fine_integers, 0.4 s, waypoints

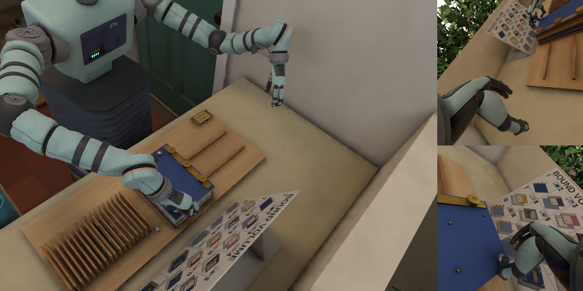R 682 -265 92, 0 0 -100, 93 38 1, 16, tips 14 19 90, 14 58 92, 6 37 62. L 667 228 168, 0 0 -100, -73 68 0, 60, tips 13 -3 104, 18 -76 105, 4 -76 105. Base. Camera 914 -549 858, -30 55 -78, 81 58 10
68225,-26461,9171,17534,26051,109,1620,1377,1863,9012,1419,5807,9159,553,3680,6193,66666,22825,16810,-12499,28810,-36,5999,1302,-317,10416,1778,-7564,10526,355,-7586,10540,0,0,0

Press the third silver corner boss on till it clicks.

68223,-26474,7815,17523,26024,119,1356,1462,2126,9056,1416,5812,9154,554,3684,6190,66686,22730,16797,-12548,28774,26,5958,1317,-382,10422,1773,-7594,10519,355,-7596,10542,5,-11,-1
